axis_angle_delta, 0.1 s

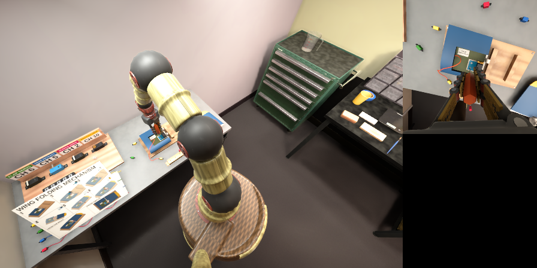R 594 -160 150, -2 0 -100, 4 -100 -1, 21. Base. Camera 21 133 1046, 31 -42 -85, -80 -59 0

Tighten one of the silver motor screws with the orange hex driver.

position: 0.0 0.1 0.3; rotation: 0.01 0.01 1.00 7.5; gripper: 1.2
base: 0.0 0.0 0.0
